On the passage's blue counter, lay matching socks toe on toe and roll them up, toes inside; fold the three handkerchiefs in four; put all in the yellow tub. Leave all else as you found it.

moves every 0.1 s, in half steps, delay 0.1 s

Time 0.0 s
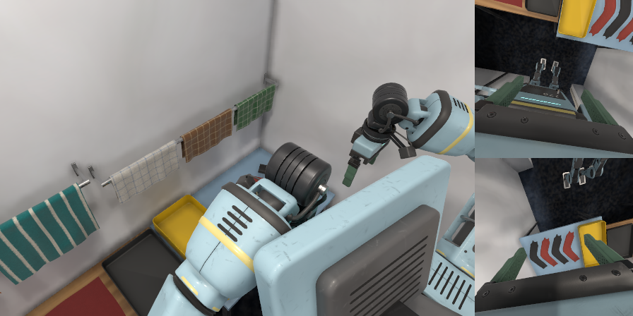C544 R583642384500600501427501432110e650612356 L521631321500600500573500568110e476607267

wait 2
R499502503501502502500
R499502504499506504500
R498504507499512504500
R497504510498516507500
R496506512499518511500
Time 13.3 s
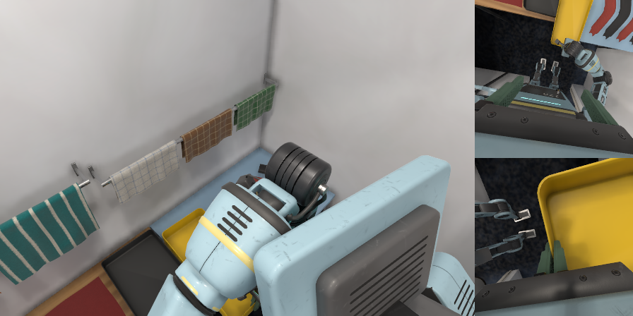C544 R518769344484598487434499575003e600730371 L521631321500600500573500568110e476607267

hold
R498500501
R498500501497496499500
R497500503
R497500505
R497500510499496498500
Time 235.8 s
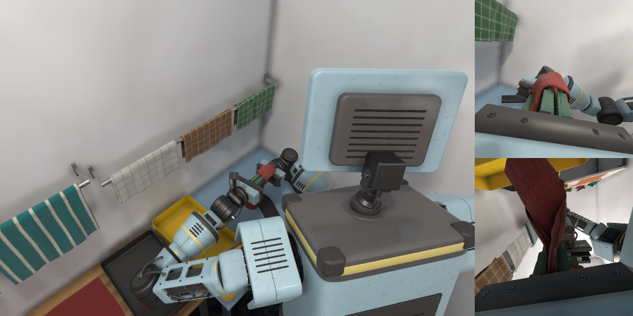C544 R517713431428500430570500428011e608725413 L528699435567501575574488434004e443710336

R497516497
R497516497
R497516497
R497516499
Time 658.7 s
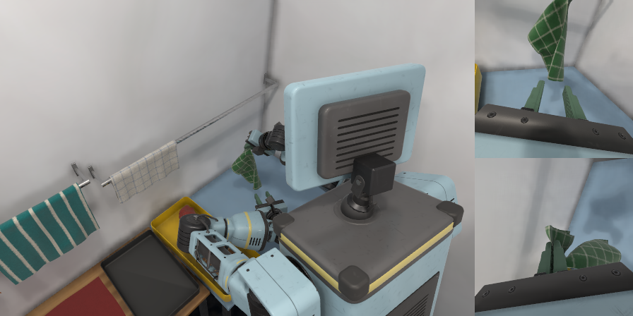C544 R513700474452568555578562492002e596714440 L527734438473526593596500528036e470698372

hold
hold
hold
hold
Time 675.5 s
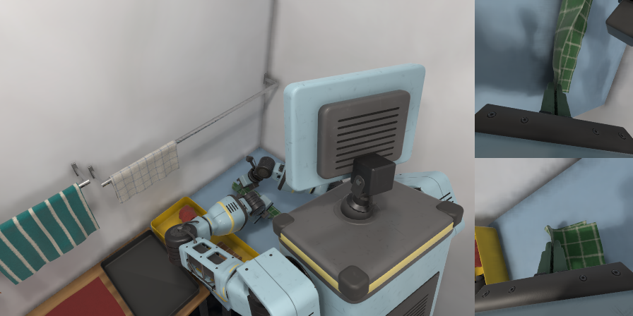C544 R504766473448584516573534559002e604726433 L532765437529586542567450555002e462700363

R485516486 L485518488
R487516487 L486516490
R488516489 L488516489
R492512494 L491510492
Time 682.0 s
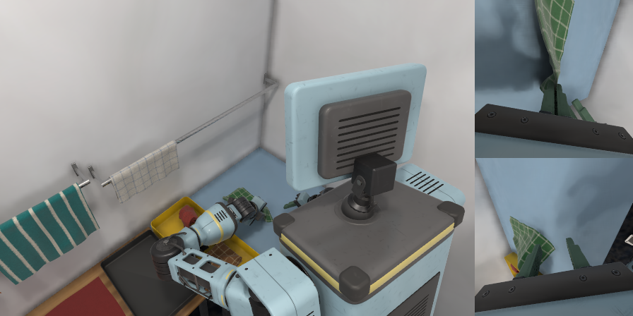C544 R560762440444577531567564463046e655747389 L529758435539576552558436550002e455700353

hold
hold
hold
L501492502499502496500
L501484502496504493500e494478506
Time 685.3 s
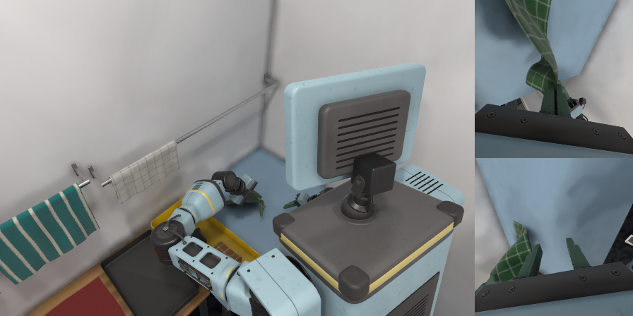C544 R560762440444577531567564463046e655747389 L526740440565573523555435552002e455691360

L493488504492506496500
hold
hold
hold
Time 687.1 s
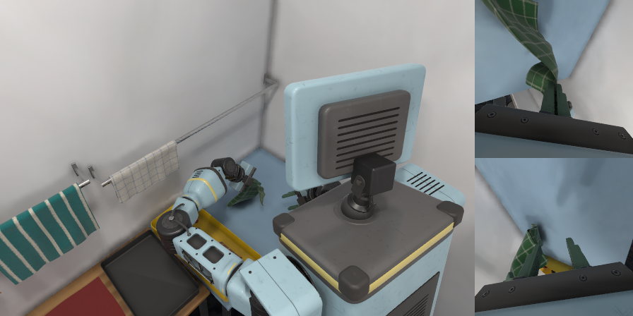C544 R556751445435570530543566439046e647750388 L525732451564572526547436560002e459686366

R489472512486516515500 L502480525500490500500
R489472512486514513500 L500480525500490500500
R489472512486514513500 L500480525500490500500
R489472512486516515500e463506491 L500482525500488500500
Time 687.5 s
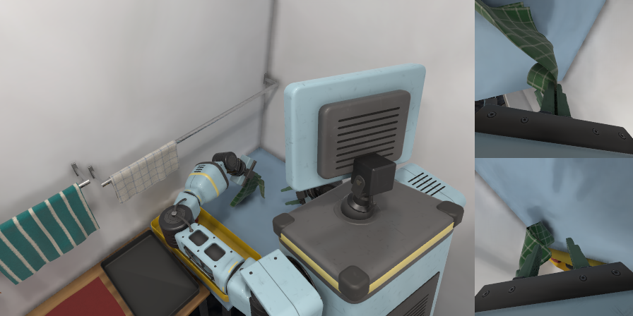C544 R554745447431566530529563428046e641751387 L525727456562572531543436564002e460684368

R489472512486516515500 L500482525500488500500
R489472512488516515500 L501482523500490500500
R488472515488516515500 L499480523502490499500
R487472513486516515500 L500480525502490499500
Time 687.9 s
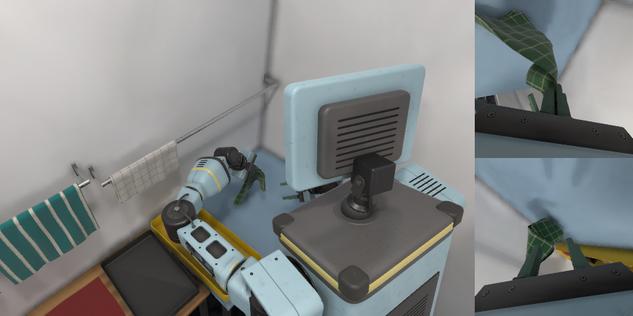C544 R552739450428561533512558419046e634752386 L525723461560572536538436567002e462681371

R489472512486516515500 L500480525500490500500
R489472512486516515500 L502482525500490500500
R489472512486516513500 L500482525500490500500
R489472512486516513500 L500482525500490500500
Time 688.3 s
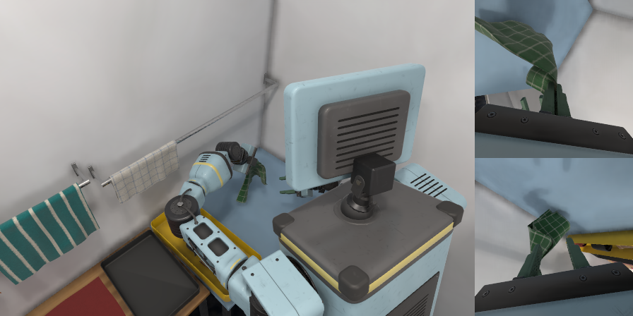C544 R549733453425556535496549413046e627752386 L525719467557572540532435569002e464679373

R489472512486516515500e459496493 L501482523500490500500e510478511
R487472513486516515500e457496491 L500490513
R487472513486516515500 L499494504
R489472512488516515500
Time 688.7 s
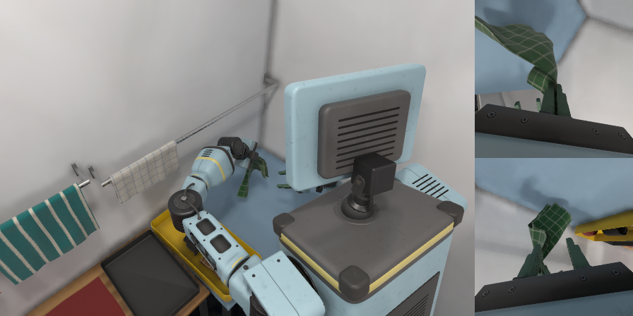C544 R547728455423552538483540410046e618751385 L525716470555572543529435571002e466675375

R489472512487514513500
R494484506492508507500
R499496503497504503500
hold
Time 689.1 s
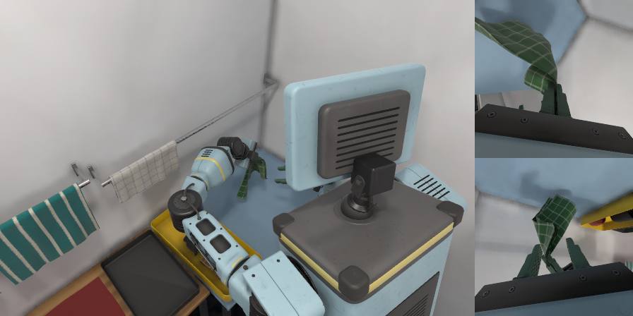C544 R545723457423549541471530409046e612750385 L525716470555572543529436571002e466675375

hold
hold
hold
hold
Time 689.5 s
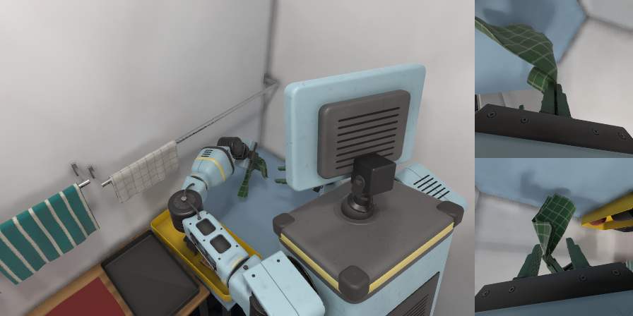C544 R545723457423548541470530409046e611750384 L525716470555572543529436571002e466675375

hold
hold
hold
hold
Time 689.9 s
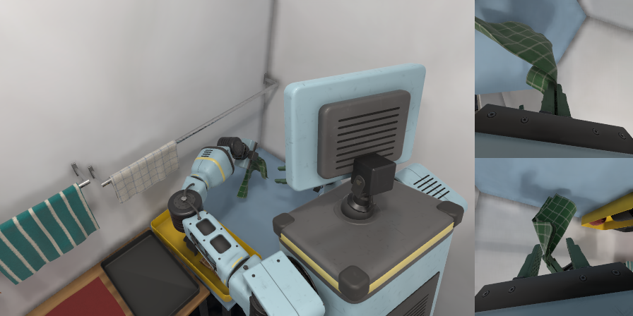C544 R545723457423548541470530409046e612750384 L525716470555572543529436571002e466675375

hold
hold
hold
hold
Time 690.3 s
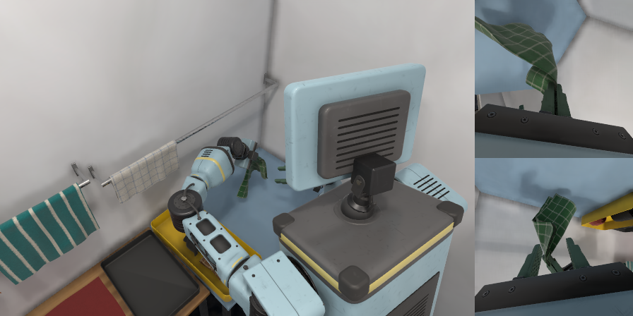C544 R545723457423548541470530409046e612750384 L525716470555572543529436571002e466675375

hold
hold
hold
hold
R494506506501498504500
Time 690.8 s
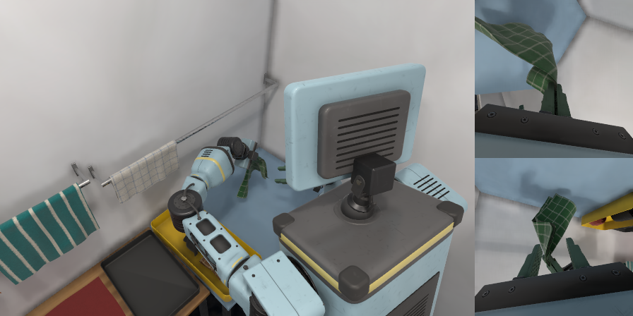C544 R545723457423548541470530409046e612750384 L525716470555572543529436571002e466675375

R485512511503496508500
R484514514503496509500
R486512513503498509500
R486514513503498509500
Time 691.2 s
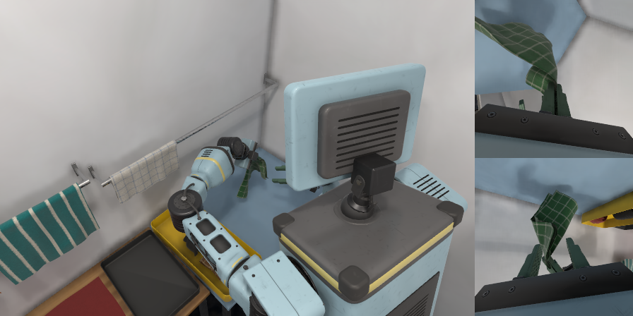C544 R543725459419543540471530409046e612751384 L525716470555572543529436571002e466675375

R483512512503496509500
R484510510503496509500
R485510511503498509500
R485510511
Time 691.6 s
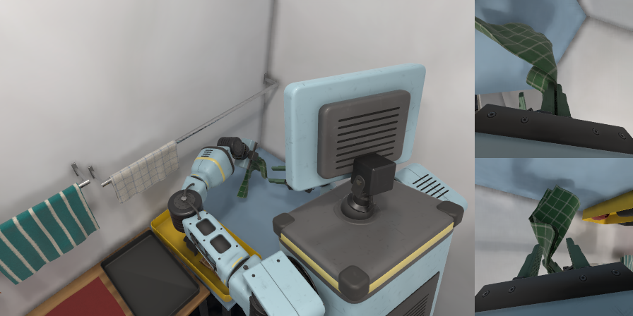C544 R540727462416538539471530409046e613751383 L525716470555572543529436571002e466675375

R484508510
R484508510e487498500
R485508507e487498500
R485506507e488498502
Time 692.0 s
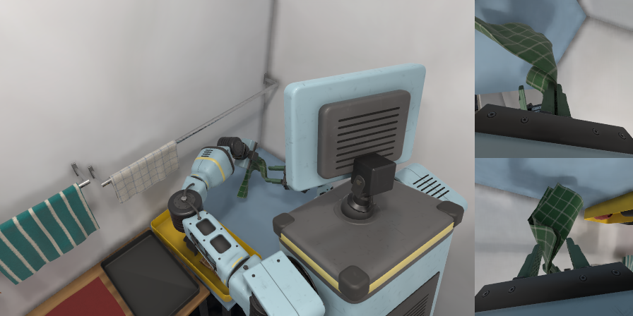C544 R536730464415535539470530409046e612751383 L525716470555572543529436571002e466675375

R484506508500500500497
R483506506
R483506506
R485504505
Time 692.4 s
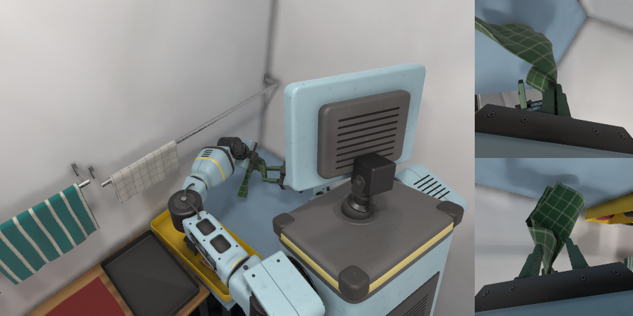C544 R533731466415535539470530409043e610750384 L525716470555572543529436571002e466675375

R487504504
R491502503
hold
R500500500
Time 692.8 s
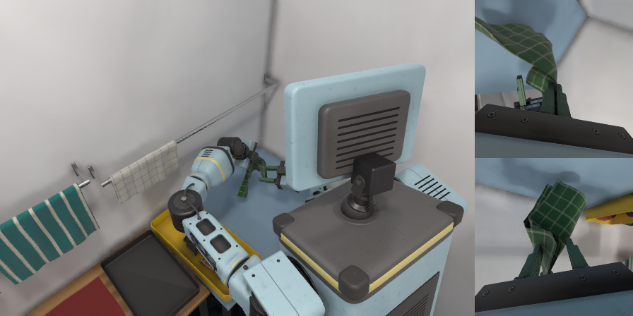C544 R530732466415535539470530409043e608750385 L525716470555572543529436571002e466675375

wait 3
R501500502500500500495
R501500504
R501498504500500500495
R501498504
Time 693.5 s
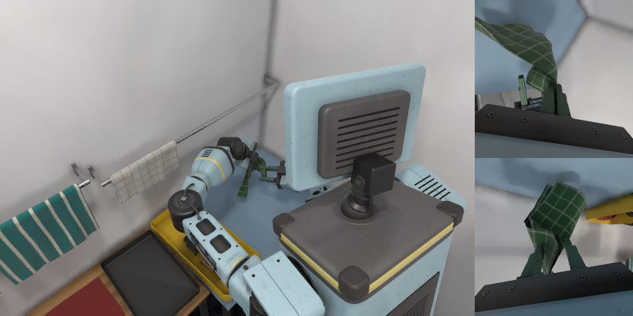C544 R530732467415535539470530409038e608750385 L525716470555572543529436571002e466675375

R502498506501500502495
hold
R501500502500500500495
hold
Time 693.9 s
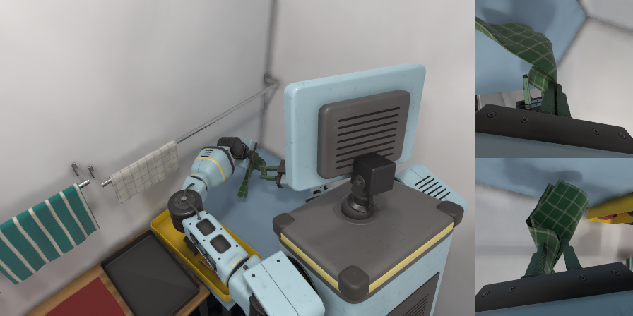C544 R531731468415535539470530409030e609750386 L525716470555572543529436571002e466675375

R501498502500500500495
hold
R501500502500500500495
hold
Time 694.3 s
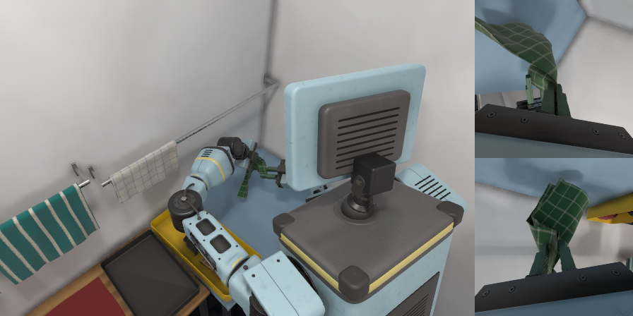C544 R531731468415535539470530409020e609750386 L525716470555572543529436571002e466675375

R500500500500500500495
hold
R500500500500500500497
hold
